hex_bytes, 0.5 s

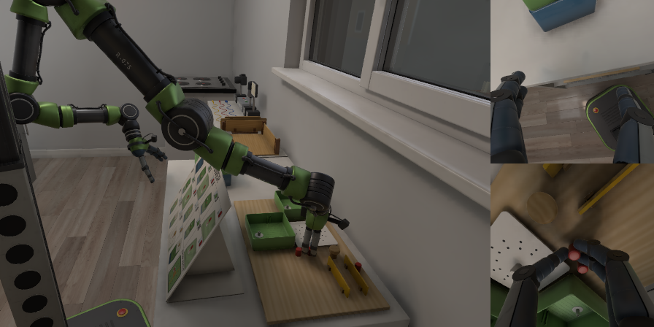R 221 594 741, 0 100 1, -42 0 -91, 8, tips 0 -13 145, 12 11 147, -12 13 147. L -328 566 1169, 52 84 13, -7 19 -98, 126, tips 0 75 145, 12 -74 147, -12 -74 147. Base. Camera 1513, 2 41 91, 100 -5 0

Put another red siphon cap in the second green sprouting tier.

62A58E5218EE858411FFF80081A7ED8007E57E68007D47E4800800800800800800000800800800800800800800800800800800800
